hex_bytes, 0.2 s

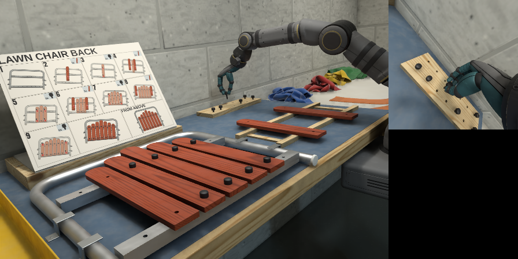R 110 209 1243, 0 100 0, -77 0 64, 8, tips 13 30 104, 20 51 105, 5 50 105. Base. Camera 289, -3 27 96, 100 10 0

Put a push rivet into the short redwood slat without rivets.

7FA8007D4800800800FFF8008008007FB7ED7F37F97E97FC800800800
